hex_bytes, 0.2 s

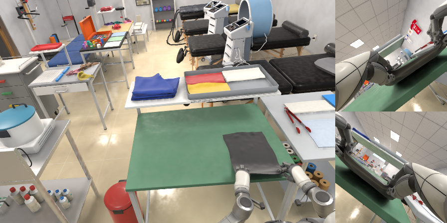R 506 970 753, -18 67 72, -16 -74 65, 0, tips 18 44 135, 27 56 136, 7 60 132, -11 50 129. L 303 969 748, 16 67 73, -15 74 -65, 0, tips 19 -51 133, 26 -65 136, 6 -64 134, -11 -57 130. Base. Camera 1028, -6 57 82, 99 10 0

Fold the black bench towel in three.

7F68F474C9197F2810FFF80780C8028008008008008008008008008007F67067516EE7E87E0FFF8077E57EC7FC80D7F980080E7FF800800800800800800
